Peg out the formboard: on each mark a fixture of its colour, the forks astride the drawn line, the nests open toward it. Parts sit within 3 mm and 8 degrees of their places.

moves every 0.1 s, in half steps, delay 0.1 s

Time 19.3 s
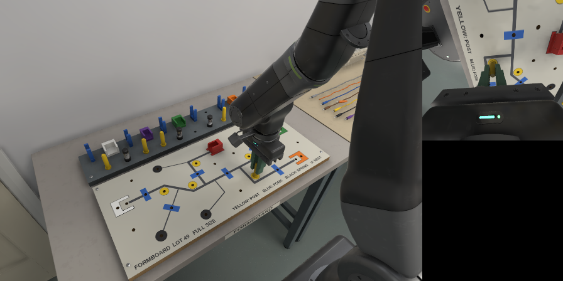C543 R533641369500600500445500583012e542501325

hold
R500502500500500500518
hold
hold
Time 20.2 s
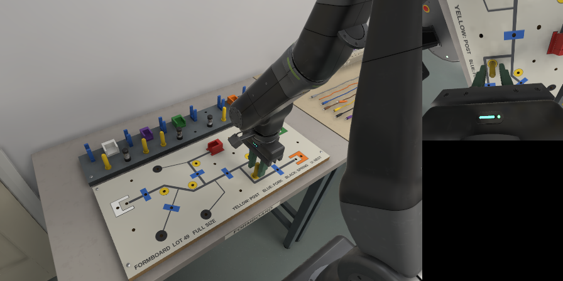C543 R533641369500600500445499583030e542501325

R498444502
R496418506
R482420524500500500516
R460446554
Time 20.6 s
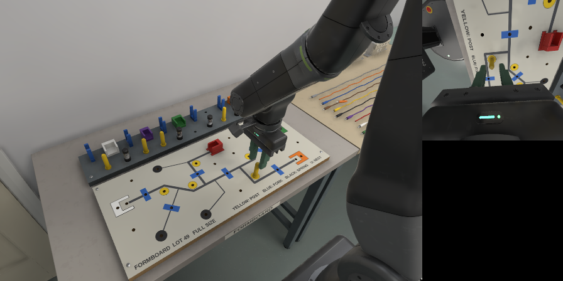C543 R532627370499600501445499583030e549496315

R442476578
R434492586
R434498586
R436500584
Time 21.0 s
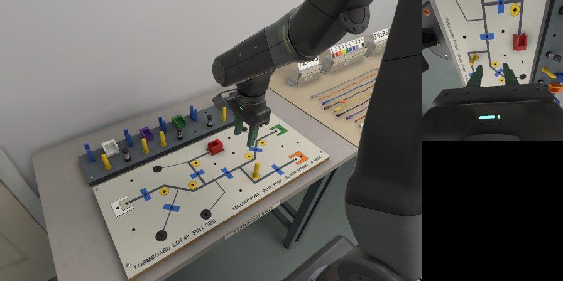C543 R520622387500600500445500583046e542501325

R438500584
R436498584
R436500584500500500500
R438500584
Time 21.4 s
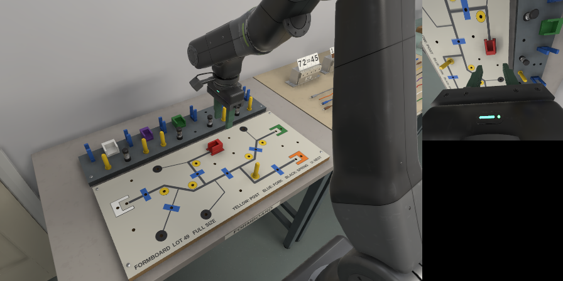C543 R506622405500600500445500583046e532510337

R438502586
R438506584
R440516580
R446526572
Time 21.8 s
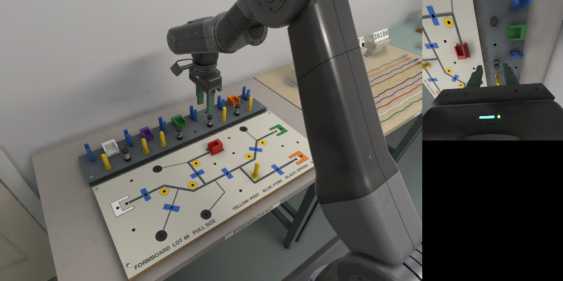C543 R493624424500600500445501583046e523524350

R458532554
R478530530
R492520510
R500508502
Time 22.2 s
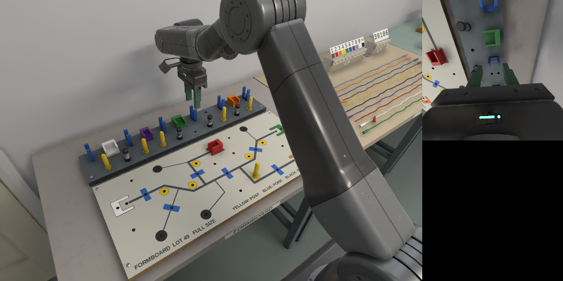C543 R485630434500600500445500583046e519533356

hold
hold
hold
R502528498
R502554500
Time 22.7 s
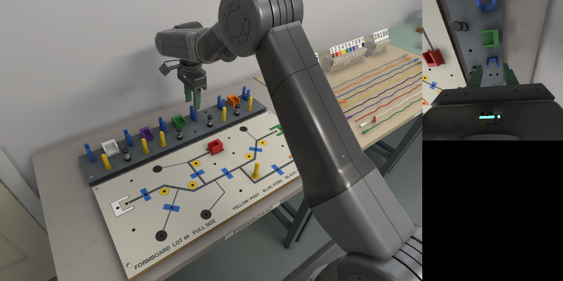C543 R485631434500600500445500583046e518534357

R502556500
R502534500
R502514498
R502502498
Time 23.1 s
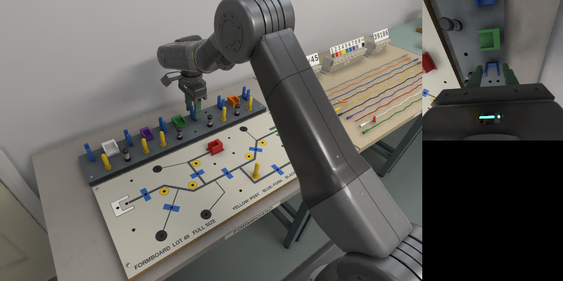C543 R485642434500600500445500583046e517538359

hold
R500498498500500500460
R500498498500500500460
R500498498500500500460
hold
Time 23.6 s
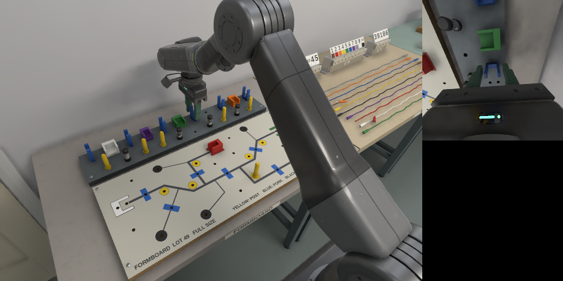C543 R485642434500600500445500583035e517538359

R502498498500500500465
hold
R502488500
R500468500
R504446490
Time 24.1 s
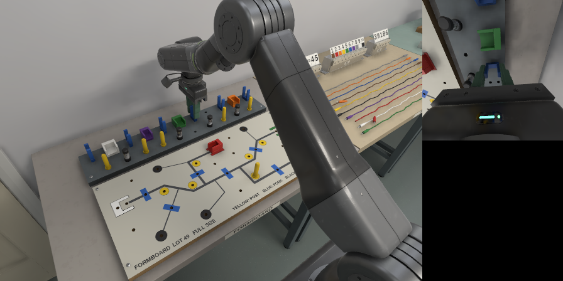C543 R485640434500600500445500583031e517537358

R512428474
R522432450
R534456424
R542482404
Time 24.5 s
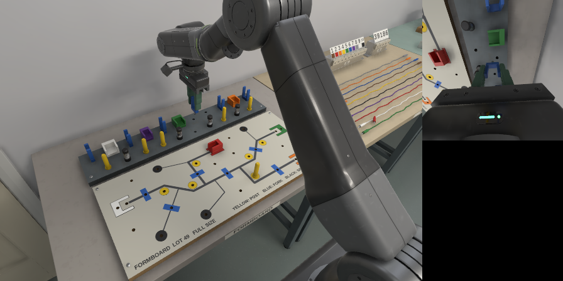C543 R488627427500600500445500583031e523524349

R546492398
R546496398
R546498400
R544500400
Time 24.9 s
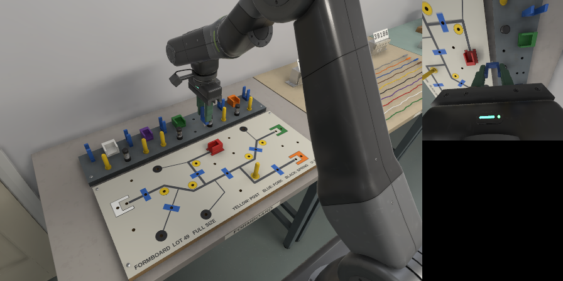C543 R498626405500600500445500583031e530510336

R544502400
R544506400
R546512402
R540522412
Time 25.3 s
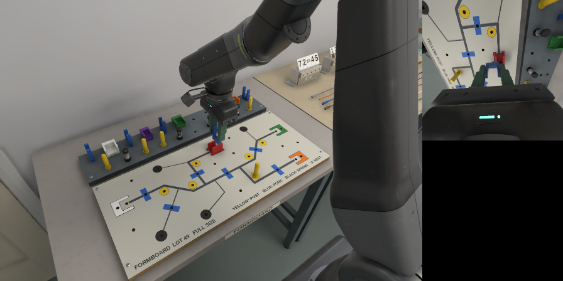C543 R507627384500600500445500583031e536502323

R532534430
R520538456
R508532480
R502522494
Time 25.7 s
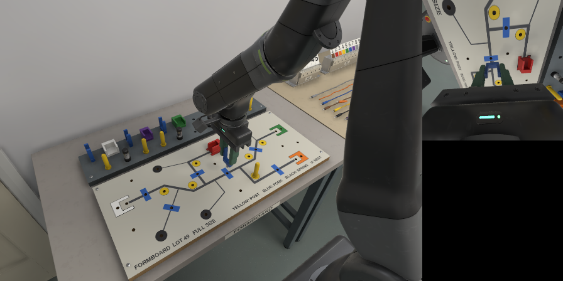C543 R513634372500600500445500583031e536501322

hold
R502500500
hold
hold
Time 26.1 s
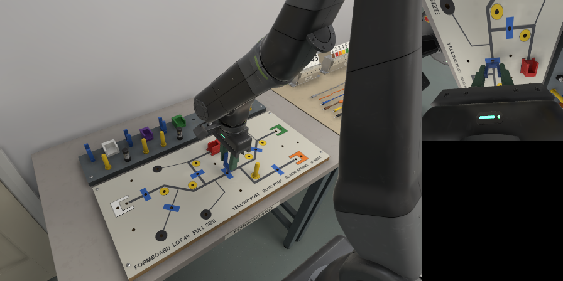C543 R513636371500600500445500583031e535502322

R500504500
R498510500
R498516498
R500518498
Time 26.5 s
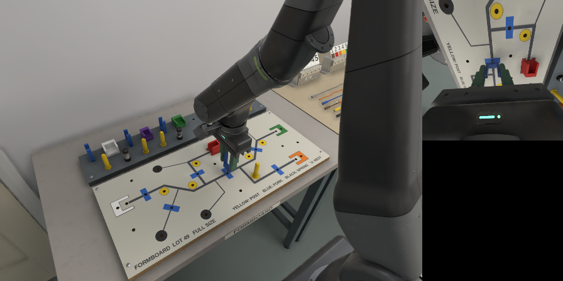C543 R513638372500600500445500583031e534503324

R502520498
R502518500
R502510500
hold
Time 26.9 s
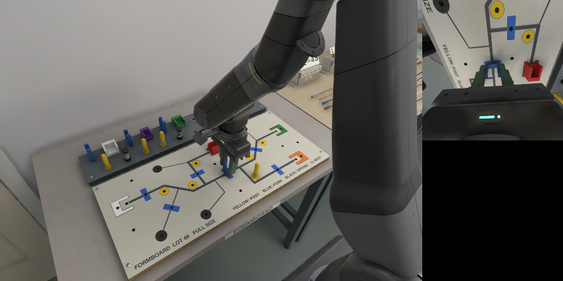C543 R513642371500600500445500583031e532505326

hold
R500500498500500500515
hold
hold
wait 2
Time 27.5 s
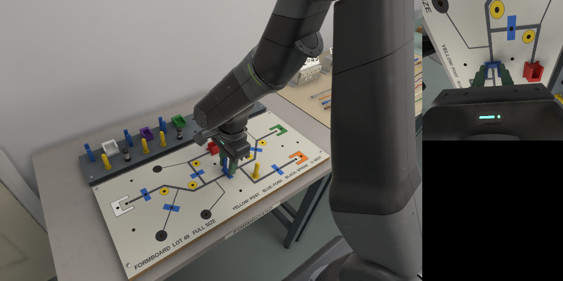C543 R513642371500600500445500583046e531505326

hold
R502488500
R502468500
R502440500
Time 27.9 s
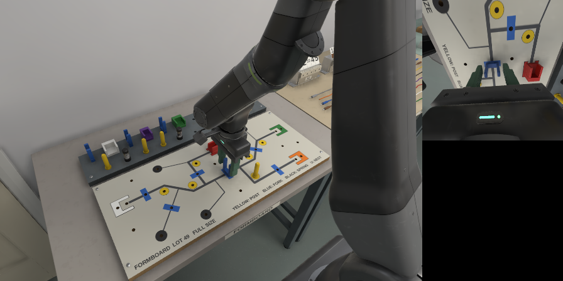C543 R513639372500600500445500583046e533503324

R500412500
R480412516
R450442542
R424472564500498500500
